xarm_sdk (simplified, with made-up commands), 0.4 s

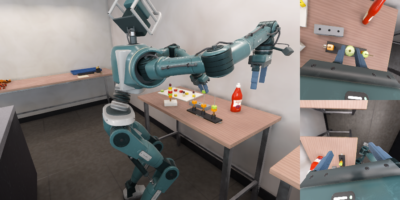R 468 -408 306, 0 0 -100, -87 -50 0, 110. L 450 -42 177, 48 13 -87, 26 -97 1, 30. Base. Camera -161 -979 518, 24 91 -34, 96 -28 -6
right.set_servo_cartesian([467.7, -408.5, 306.4, -180.0, 0.2, -60.2])
right.set_gripper_position(850)
left.set_servo_cartesian([449.7, -42.2, 177.0, 179.6, -29.8, 15.4])
left.set_gripper_position(232)
base.move(0.0, 0.0, 0.0)

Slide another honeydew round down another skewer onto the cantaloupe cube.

right.set_servo_cartesian([467.8, -408.5, 306.3, -180.0, 0.2, -60.2])
left.set_servo_cartesian([449.7, -41.5, 170.9, 179.7, -29.8, 15.3])
left.set_gripper_position(226)
base.move(-0.1, 0.0, 0.0)
